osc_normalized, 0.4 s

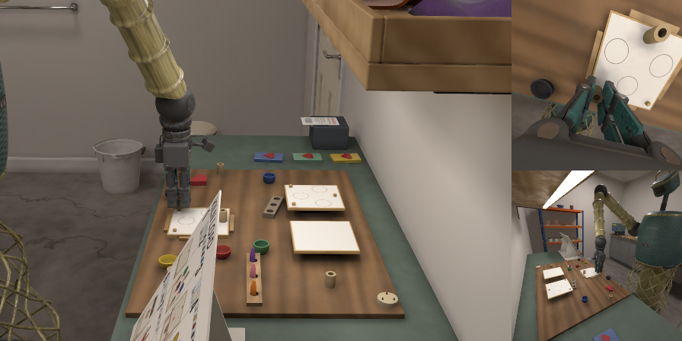R 622 -110 55, 1 0 -100, -2 -100 0, 15. Base. Camera 743 -1416 660, 4 92 -38, 100 -4 2

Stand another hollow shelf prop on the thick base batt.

[0.002, 0.000, -0.018, 0.000, 0.000, 0.000, 0.54, 0.000, 0.000, 0.000]
